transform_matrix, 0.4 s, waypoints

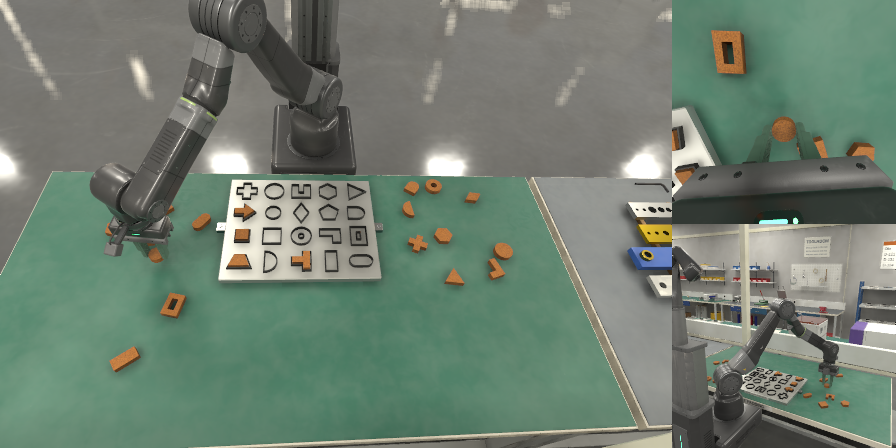R 495 -379 48, 0 0 -100, -13 -99 0, 33. Base. Camera 1004 -47 853, -59 9 -80, 6 100 7
matrix: 0.992 -0.125 0.003 0.495 -0.125 -0.992 0.002 -0.379 0.002 -0.003 -1.000 0.048; gripper: 0.033
base: 0.000 0.000 0.000

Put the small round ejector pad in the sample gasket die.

matrix: 0.992 -0.125 0.002 0.429 -0.125 -0.992 0.003 -0.248 0.001 -0.003 -1.000 0.069; gripper: 0.023
